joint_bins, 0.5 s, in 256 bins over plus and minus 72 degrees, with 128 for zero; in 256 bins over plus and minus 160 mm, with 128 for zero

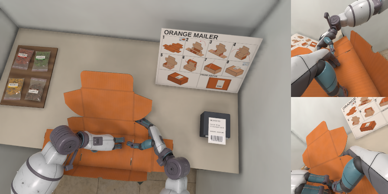R joints 56 13 -8 68 69 -57 21, 910 -104 924, 2 91 -41, 100 -5 -7, 71, tips 21 13 153, 30 105 155, 6 105 155. L joints 73 14 -39 67 66 -78 -49, 846 4 903, 4 0 -100, -22 97 -1, 86, tips 22 -5 153, 29 -110 155, 6 -113 155. Torso joints 497. Base. Camera 782 -181 1895, 31 4 -95, 12 -99 0

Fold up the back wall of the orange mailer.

122 127 133 127 161 138 59 143 128 128 128 128 127 128 128 127 128 128 128 128 128 128 128 128 151 128 127 128 129 128 128 128 131 128 128 128 128 128
